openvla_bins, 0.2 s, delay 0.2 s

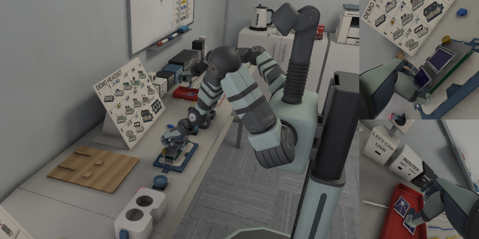R 26 -187 1825, -15 82 56, -68 -50 54, 33, tips 13 8 92, 13 71 92, 5 37 60, -9 34 54. L -27 115 1284, -4 87 49, 92 21 -31, 29, tips 14 -11 91, 13 -67 91, 6 -38 52, -8 -36 47. Base. Camera 752, 3 -88 -47

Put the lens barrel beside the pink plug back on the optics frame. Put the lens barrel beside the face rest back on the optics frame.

131 137 94 126 118 119 148 128 123 134 128 134 134 128 128 128 128 128 128 128 117 122 128 128 128 103 128 128 128 127 128 129 128 129 132 128 129 131 128 128 128
